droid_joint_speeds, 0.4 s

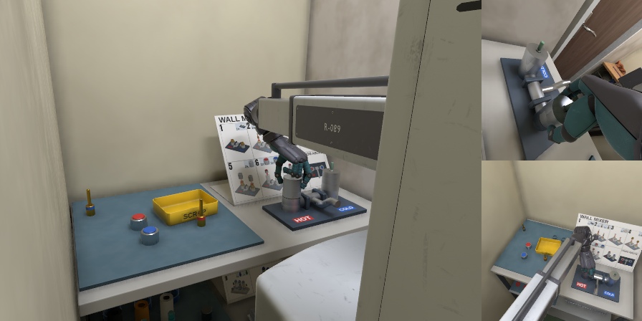R joints 7 85 190 -28 -109 129, 640 -167 101, 1 0 -100, -76 -65 -1, 55, tips 15 11 122, 24 82 123, 7 82 123, -8 31 78, -18 32 70. Torso joints 699. Base. Camera -147 353 433, 88 -39 -28, -40 -92 2

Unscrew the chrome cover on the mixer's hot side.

[0.01, 0.00, 0.011, 0.04, -0.05, 0.08, 0.61, 0.000, 0.021, -0.002, -0.002, -0.011, 0.000, 0.000, -0.011, -0.002, 0.000, -0.002, -0.004, 0.000, -0.001, -0.004, 0.000, 0.000, 0.000, 0.000]
